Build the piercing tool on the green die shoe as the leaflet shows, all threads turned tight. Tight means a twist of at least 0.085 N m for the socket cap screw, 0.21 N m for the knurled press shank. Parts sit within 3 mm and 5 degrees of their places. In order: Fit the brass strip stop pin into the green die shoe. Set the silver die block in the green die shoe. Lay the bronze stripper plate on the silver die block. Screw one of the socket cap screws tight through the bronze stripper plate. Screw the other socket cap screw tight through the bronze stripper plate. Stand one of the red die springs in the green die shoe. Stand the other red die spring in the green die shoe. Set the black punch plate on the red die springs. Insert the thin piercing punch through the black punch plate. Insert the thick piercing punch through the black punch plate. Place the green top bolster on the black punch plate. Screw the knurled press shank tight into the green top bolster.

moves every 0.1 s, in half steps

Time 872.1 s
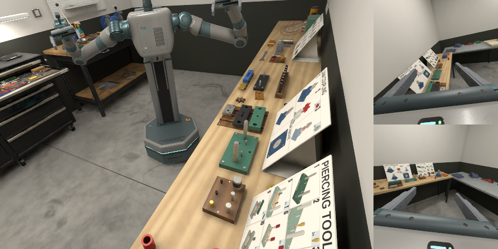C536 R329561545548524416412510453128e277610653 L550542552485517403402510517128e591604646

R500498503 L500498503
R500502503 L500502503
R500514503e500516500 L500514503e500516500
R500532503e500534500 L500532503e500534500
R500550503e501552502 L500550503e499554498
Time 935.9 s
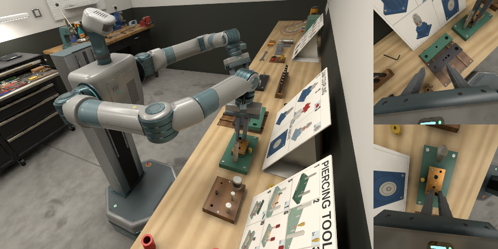C536 R545645414499600500405499532015e473583370 L565626487522589460413500451071e519590590

R496496498502348499500
R494496499502346499500
R496498498503346500500
R497498500502346499500
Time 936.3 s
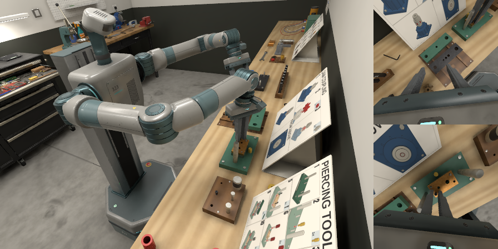C536 R545644414499600500410499456015e473584370 L565626487522589460413500451071e519590590

R497496500500346500500
R497496500502344499500
R496496498500344500500
R497496500503344500500
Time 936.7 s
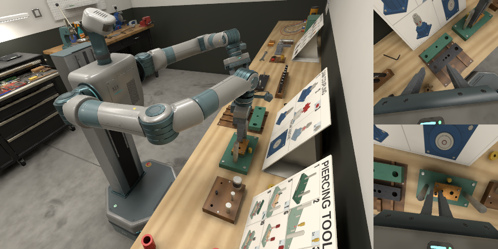C536 R545644414499600500470500405015e473585370 L565626487522589460413500451071e519590590

R497498500502346499500
R497498500502346499500
R497498500502346499500
R497498500500344500500
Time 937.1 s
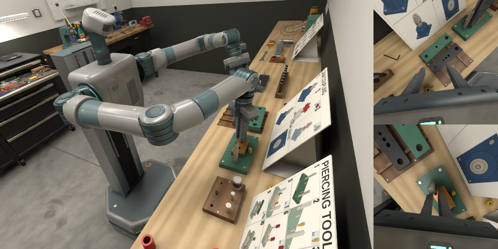C536 R545644414500600500548500412015e473585370 L565626487522589460413500451071e519590590

R497498500500344500500
R497498500500344500500
R497498500501346502500
R496498498501346502500
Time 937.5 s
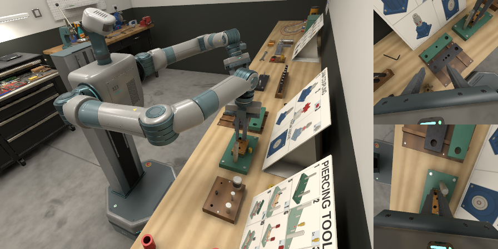C536 R545644414500600500597500474015e473585370 L565626487522589460413500451071e519590590

R496498498501346502500
R496498498503344500500
R497498500502344499500
R497498500502344499500
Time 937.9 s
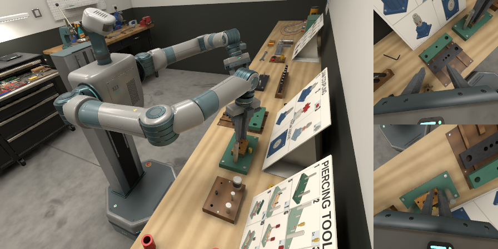C536 R545644414499600500586501552015e473586370 L565626487522589460413500451071e519590590

R497498500500346500500
R497498500500352500500
R497498500500390500500
R497498500500434500500
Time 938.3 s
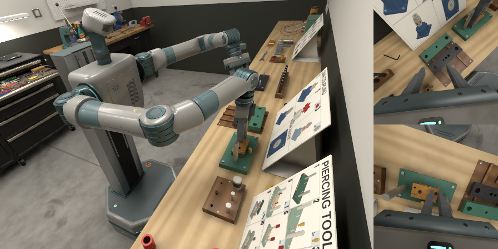C536 R545644414499600500527500596015e473586370 L565626487522589460413500451071e519590590

hold
R496498498500490500485
hold
R496498498
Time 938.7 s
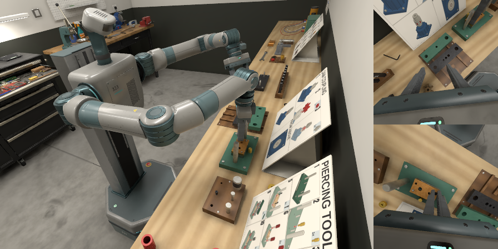C536 R545644414499600500514500599008e473586370 L565626487522589460413500451071e519590590

hold
R496498498500508500500
R496498498500544500500
R496498498500588500500
R496498498500624500500
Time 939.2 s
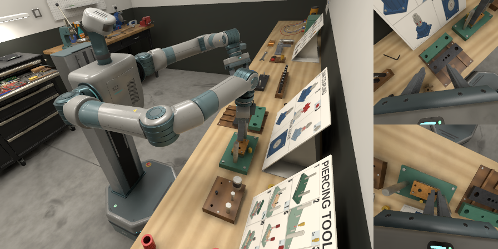C536 R545644414499600500530500595008e473586370 L565626487522589460413500451071e519590590

R496498498498644501500
R496498498498652501500
R496498498498654501500
R497498500497656500500
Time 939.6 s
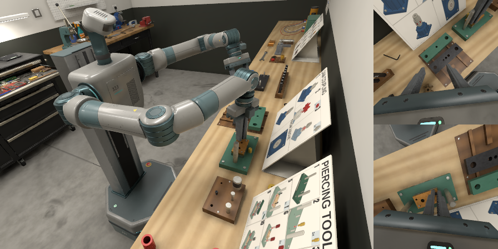C536 R545644414499600500587501549008e473586370 L565626487522589460413500451071e519590590

R496498498497654500500
R496498498497656500500
R496498498499654498500
R496498498500656500500
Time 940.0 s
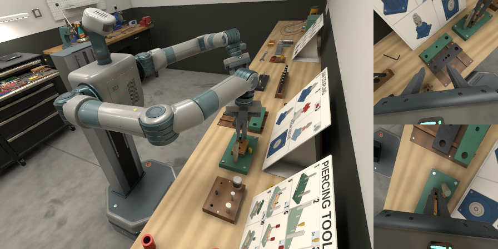C536 R545644414499600500596501471008e473585370 L565626487522589460413500451071e519590590

R496498498500654500500
R497498500498656501500
R497498500497654500500
R497498500497656500500
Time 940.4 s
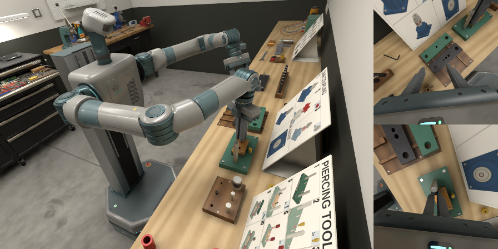C536 R545644414499600500545501411008e473585370 L565626487522589460413500451071e519590590

R496498498497654500500
R496498498499656498500
R496498498499654498500
R496498498497656500500
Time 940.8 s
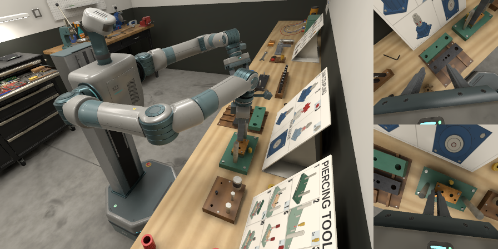C536 R545644414500600500467500406008e473584370 L565626487522589460413500451071e519590590

R496498498498654501500
R496498498498656501500
R496498498498654501500
R496498498498656501500
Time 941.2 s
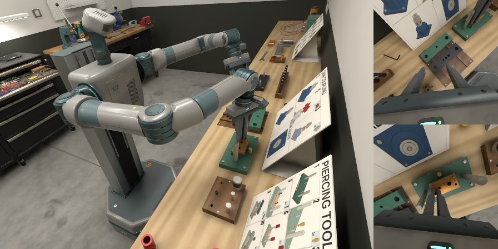C536 R545644414500600500409500458008e473584370 L565626487522589460413500451071e519590590

R496498498498654501500
R496498498498656501500
R496498498498648501500
R496498498498610501500
